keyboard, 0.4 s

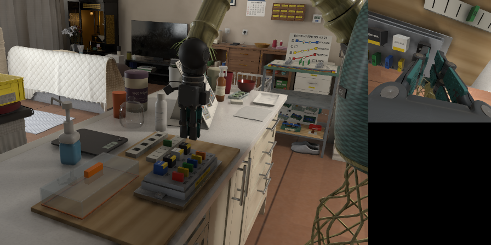R 33 351 945, 0 100 0, 42 0 91, 14. Base. Camera 472, 1 32 95, 100 -4 0

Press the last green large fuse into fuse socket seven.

> a49 f10 w76
